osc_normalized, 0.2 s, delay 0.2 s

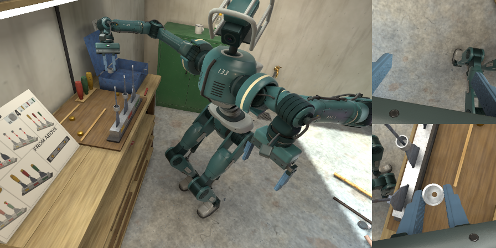R 468 -373 1004, 11 49 -87, 98 -22 0, 27. L 310 471 1043, 0 0 -100, 0 -100 0, 110. Base. Camera 755 639 1481, -50 -61 -61, -82 55 13

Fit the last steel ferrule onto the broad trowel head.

[-0.223, 0.034, 0.110, -0.001, -0.002, -0.228, 1.00, 0.000, 0.000, 0.000, 0.000, 0.000, 0.000, -1.00, 0.000, 0.000, 0.000]
